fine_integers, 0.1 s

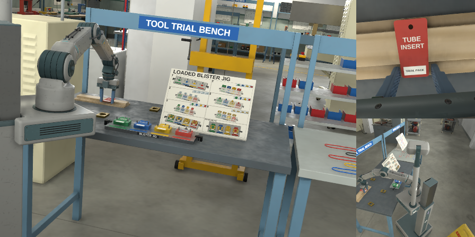R 584 438 865, 0 0 -100, 58 -81 0, 53. Base. Camera -677 -1470 1423, 66 70 -26, 74 -66 11
58436,43760,86461,-29897,-9560,50,5303,0,0,0

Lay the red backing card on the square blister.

58434,43752,86469,-29898,-9560,52,3991,8,2,0
